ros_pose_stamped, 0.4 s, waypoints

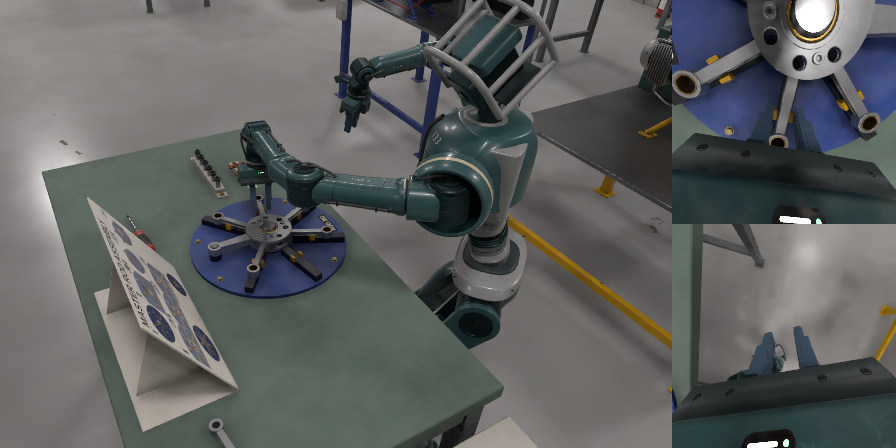R 469 -331 118, 16 -13 -98, -19 -98 10, 28. L 563 110 54, -10 14 -98, 77 64 1, 28. Base. Camera -67 1221 955, 27 -75 -60, -93 -37 4
right_pose: {position: {x: 0.4687, y: -0.3314, z: 0.1183}, orientation: {x: 0.991, y: -0.089, z: 0.088, w: 0.057}}
right_gripper: {position: 0.0277}
left_pose: {position: {x: 0.5632, y: 0.1098, z: 0.0540}, orientation: {x: -0.425, y: -0.901, z: -0.044, w: 0.077}}
left_gripper: {position: 0.0276}
base: {forward: 0.0000, left: 0.0000, turn_left: 0.000}

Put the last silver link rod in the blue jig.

right_pose: {position: {x: 0.4687, y: -0.3314, z: 0.1182}, orientation: {x: 0.990, y: -0.089, z: 0.088, w: 0.057}}
left_pose: {position: {x: 0.5492, y: 0.1315, z: 0.0884}, orientation: {x: -0.421, y: -0.903, z: -0.042, w: 0.074}}
left_gripper: {position: 0.0316}
base: {forward: 0.0000, left: -0.0001, turn_left: 0.000}
